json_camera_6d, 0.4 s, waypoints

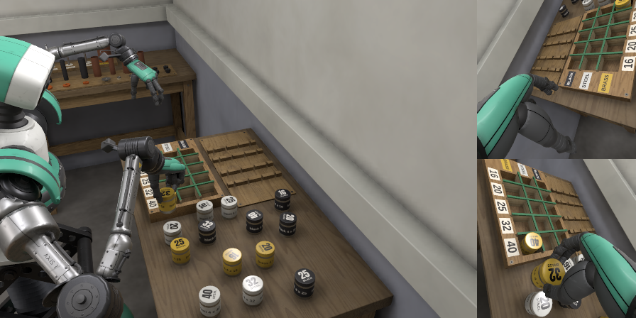R -194 88 1077, 0 85 53, 41 -48 77, 39, tips 15 19 124, 24 73 126, 6 73 125, -10 42 56, -22 42 51. L -337 -218 1472, -1 85 53, -91 -22 35, 93, tips 15 7 124, 24 -101 126, 7 -101 125, -10 -40 66, -21 -39 60. Base. Camera 1642, -1 -84 -54
{"right": {"position": [-0.194, 0.088, 1.077], "rotation": [-0.910, -0.220, 0.352, 0.414, -0.485, 0.770], "gripper": 0.039, "thumb": [0.015, 0.019, 0.124], "index": [0.024, 0.073, 0.126], "middle": [0.006, 0.073, 0.125], "ring": [-0.010, 0.042, 0.056], "little": [-0.022, 0.042, 0.051]}, "left": {"position": [-0.337, -0.218, 1.472], "rotation": [-0.412, 0.481, -0.774, -0.911, -0.224, 0.346], "gripper": 0.093, "thumb": [0.015, 0.007, 0.124], "index": [0.024, -0.101, 0.126], "middle": [0.007, -0.101, 0.125], "ring": [-0.010, -0.040, 0.066], "little": [-0.021, -0.039, 0.060]}, "base": [0.000, 0.000, 0.000]}

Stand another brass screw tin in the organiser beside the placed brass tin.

{"right": {"position": [-0.219, 0.036, 1.161], "rotation": [-0.911, -0.217, 0.350, 0.412, -0.489, 0.769], "gripper": 0.024, "thumb": [0.016, 0.040, 0.119], "index": [0.023, 0.062, 0.124], "middle": [0.006, 0.063, 0.122], "ring": [-0.011, 0.043, 0.056], "little": [-0.022, 0.042, 0.051]}, "left": {"position": [-0.337, -0.218, 1.473], "rotation": [-0.412, 0.480, -0.774, -0.911, -0.223, 0.347], "gripper": 0.093, "thumb": [0.015, 0.007, 0.124], "index": [0.024, -0.101, 0.126], "middle": [0.006, -0.101, 0.125], "ring": [-0.010, -0.040, 0.066], "little": [-0.021, -0.039, 0.060]}, "base": [0.000, 0.000, 0.000]}
